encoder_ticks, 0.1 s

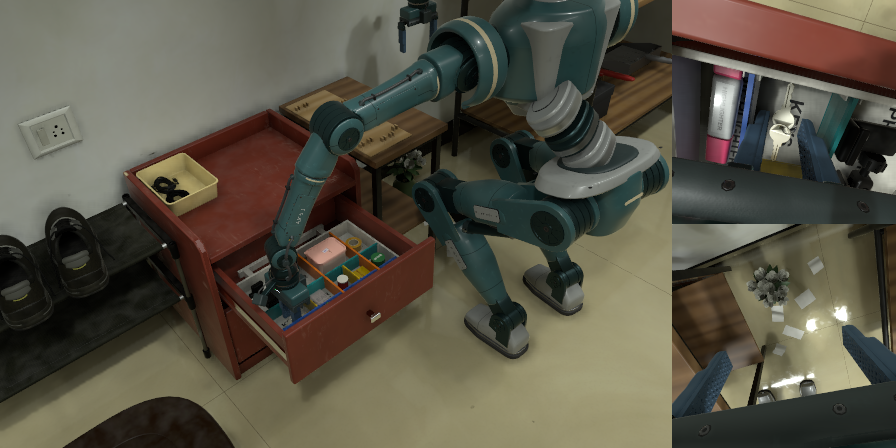R joints 92 15 -98 53 -84 85 -143, 604 -130 598, -1 0 -100, -1 -100 0, 110. L joints 8 87 -91 62 164 -26 20, 84 684 323, 0 0 -100, 99 10 0, 29. Torso joints 52. Base. Camera -805 1071 1386, 66 -40 -64, -56 -83 -7
3090,2224,927,2648,1094,3014,423,110,2138,3042,1010,2757,3916,1756,2278,29,52,0,0,2048

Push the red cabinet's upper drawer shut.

3090,2224,927,2648,1094,3014,423,110,2141,3119,1018,2844,3883,1762,2279,30,52,0,0,2048
